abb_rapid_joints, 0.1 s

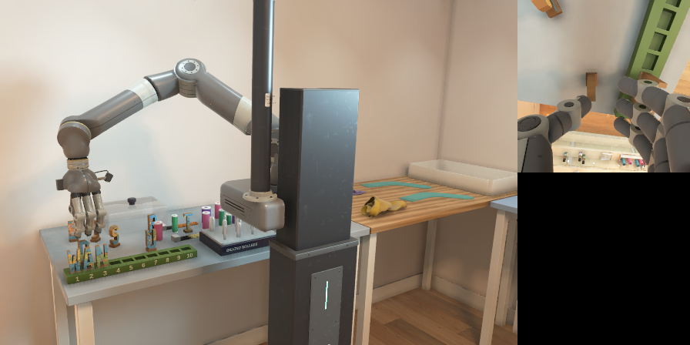R joints -27 56 55 89 -65 74 -121, 322 533 119, -9 -2 -100, -97 -20 9, 31, tips 0 -28 176, 30 26 178, 0 26 178, -30 26 178. Torso joints 774. Base. Camera -1005 747 555, 83 -52 -21, -52 -85 2
MoveAbsJ [-26.6,55.7,54.6,89.4,-64.5,73.6,-120.8], vmax, fine, tool0;
g_MoveTo 31.0;
Set_thumb [0.0,-28.3,175.5];
Set_index [30.3,26.0,177.7];
Set_middle [0.0,26.0,178.2];
Set_ring [-30.3,26.1,177.7];
Set_torso [773.7];
Set_base [0.0,0.0,0.0];

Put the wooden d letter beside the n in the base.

MoveAbsJ [-27.4,57.8,53.0,87.4,-65.6,73.3,-123.0], vmax, fine, tool0;
g_MoveTo 31.6;
Set_thumb [0.0,-28.5,175.4];
Set_index [30.3,26.1,177.8];
Set_middle [0.0,27.0,178.1];
Set_ring [-30.3,26.1,177.8];
